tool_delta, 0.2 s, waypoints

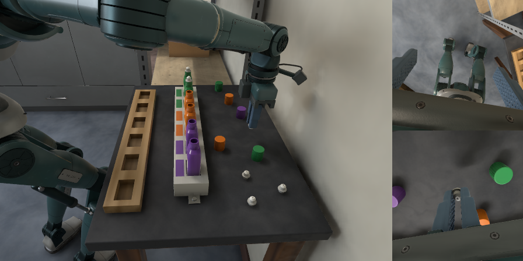R 156 355 514, 0 100 0, 7 0 -100, 11. L -421 -19 1006, 0 100 0, 83 0 -56, 110. Base. Camera 420, 2 60 80, 100 -3 0

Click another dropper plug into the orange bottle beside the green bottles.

R478490460500500500496 L500500500 B500500500
